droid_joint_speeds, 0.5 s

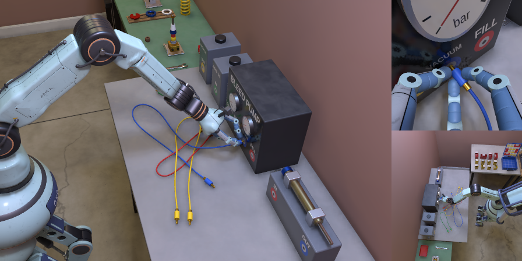R joints -14 42 96 -112 29 -92, 677 67 914, 73 -26 -63, -65 -56 -52, 14, tips 0 -17 147, 13 9 148, -12 2 147. Torso joints 278. Base. Camera 363 -894 1931, 13 70 -70, 99 -17 1

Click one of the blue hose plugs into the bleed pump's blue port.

[0.16, -0.09, 0.03, -0.39, -0.49, 0.61, 1.00, 0.000, 0.000, 0.000, 0.000, 0.000, 0.000, 0.000, 0.000, 0.000, 0.000, 0.000, 0.000, 0.000]
